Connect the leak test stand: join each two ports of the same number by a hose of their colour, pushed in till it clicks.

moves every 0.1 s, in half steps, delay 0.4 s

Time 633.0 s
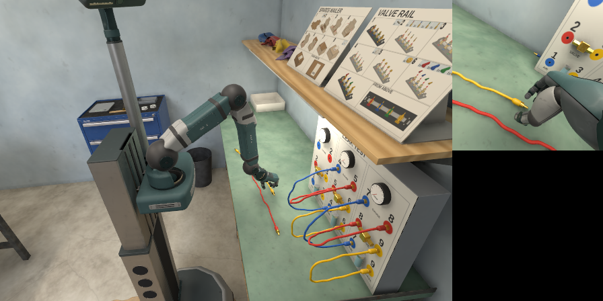C531 R545710500496596527599500514023t515521625i515573626m506544575e503575469

R521530543500494500500t500505500i500494500
R515540535500496500500t500505500i500494500
R510544521500496500500t500505500i500494500
R505538510t500505500i501494500
R502526504t500505500i501494500
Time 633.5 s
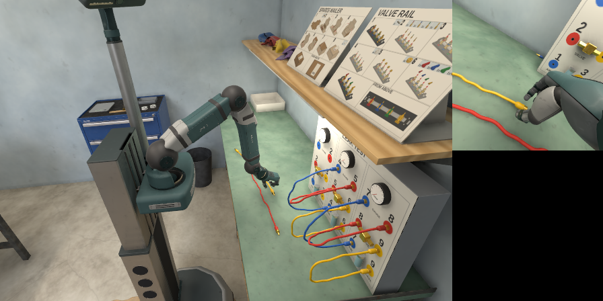C531 R547711504496596527599500516014t515526625i515568626m506544575e503577471

R500514500t500505500i501493500
Rt500505500i501494500
R502506502494490498500t500506499i501493499
R504506504484480495500t500507499i501493498
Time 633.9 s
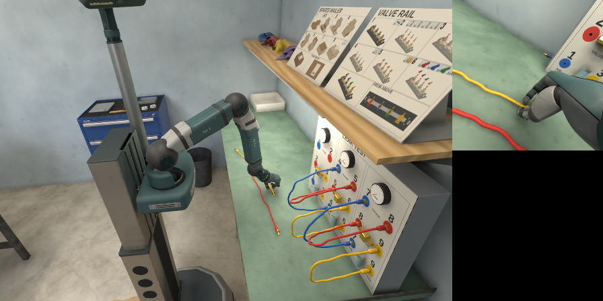C531 R550719510495596527598500519005t515532625i516560626m506544575e505585475

R507506508475466492500t499508499i500493498
R509508509469456488500t499504499i500497499
R509508509467450484500t500508498i501492498m500500499
R507508510467448482500t500514496i502488496m500500497
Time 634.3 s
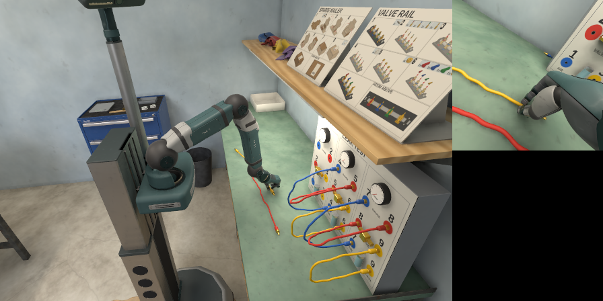C531 R550720510495597525598500521000t516534625i517554626m506544575e505586475

R505508510470448478500t500517495i502486495
R503508510472448476500m500500497
R501508510474448472500m500500497
R499510510474448470500m500500497
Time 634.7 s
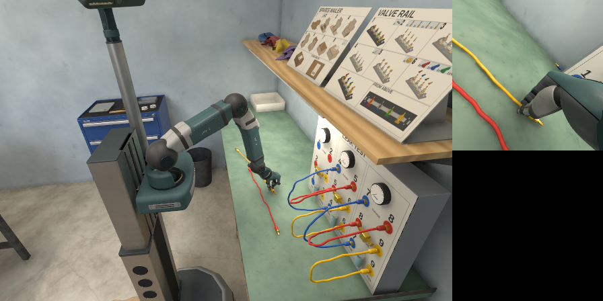C531 R551720511498600504588500547000t516534626i517552626m506544574e505586476

R499510508477450466500m500500497
R497512508479452461500m500500497
R494512506481456457500m500500497
R492514507483458455500t500519494m500500497
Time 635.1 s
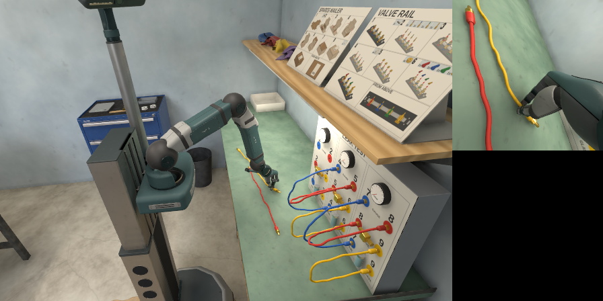C531 R553720512516598486565500576000t516533626i517551626m506544570e503586478

R494516504486462451500m500500497
R494516504488466449500m500500497
R494516502491474457500m500501498
R494514502496482466500
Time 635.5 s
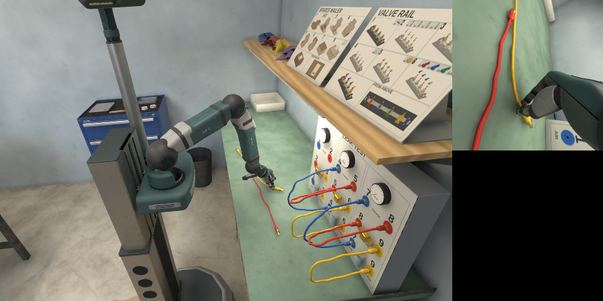C531 R553720514546587482536500593000t516532626i517551625m506544567e503588481

R496512502499490480500t500520494
R498510502499496492500
hold
hold
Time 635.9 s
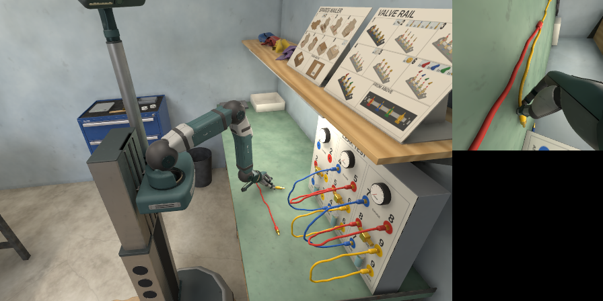C531 R553721515575566489514500599000t516532626i517550625m506544563e503596484

hold
hold
R510498495500502500500t501529489i504479490m500500501
R521484488498504500500t503541481i507468481
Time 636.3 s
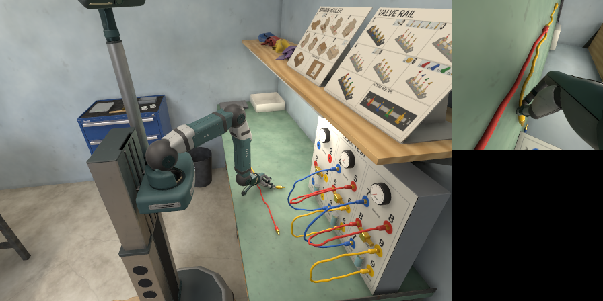C531 R553721515581559492510500600000t517532626i517550625m506545563e503600485

R542464473484502499500t504546476i508464476
R555450454468496498500t503540482i507469482m500500499
R561452431452490501500t501533487i505476488
R558464414442484504500t500527491i503481492
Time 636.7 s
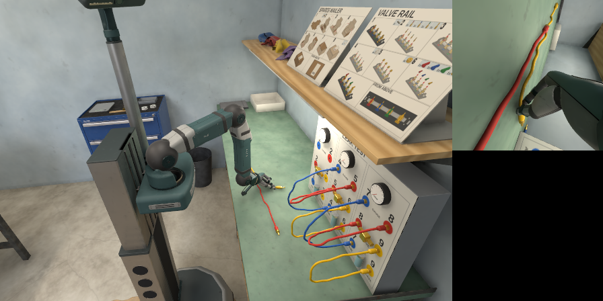C531 R553721515581559492510500600000t517532626i517550625m506545563e503599484

R549474400438480506500t501529489i504479490
R542482393441478510500t501533487i505475487
R547486394445476514500t501538484i505472484
R555490402451476516500t503541482i507468481
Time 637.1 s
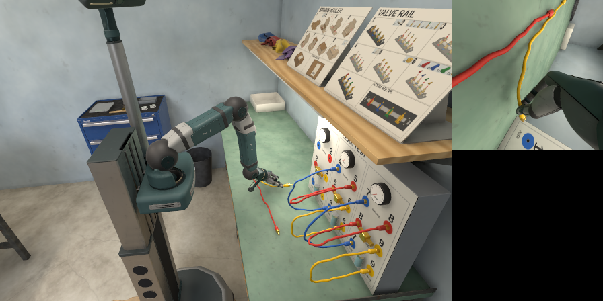C531 R562713508581556484509515598000t517533626i517550625m506545563e505588477

R556494420467486512500t503544479i508464478
R552496440484496507500t504546476i509461475
R539498461494502502500t503544478i508463477
R526500476498504500500t502537484i506470484m500500499
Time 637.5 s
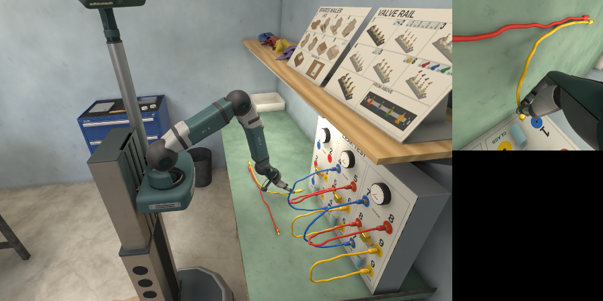C531 R572707488582551473494554584000t517533626i517550625m506545563e507579466

R513500489t501530489i505477489
Rt501527490i504479490
hold
hold
